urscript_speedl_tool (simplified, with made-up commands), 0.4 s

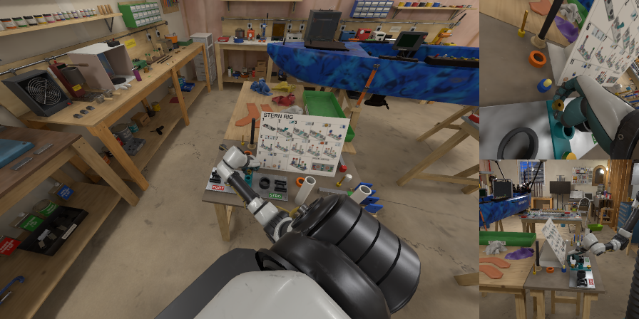R 44 647 521, -1 100 0, 70 0 71, 17, tips 10 31 123, 24 61 124, 6 66 125, -10 43 56, -22 42 51. Base. Head -41 47. Camera 1546, 0 73 68, 100 0 0

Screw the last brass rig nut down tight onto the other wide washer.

speedl(in_tool([0.000, 0.000, 0.000, 0.00, 0.00, 0.05]), a=5)
rq_move(248)
set_thumb([0.006, 0.001, 0.001])
set_index([0.000, 0.000, 0.000])
set_middle([0.000, 0.000, 0.000])
set_ring([0.000, 0.000, 0.000])
set_little([0.000, 0.000, 0.000])
set_base([0.000, 0.000, 0.000])
set_head([0.00, 0.00])
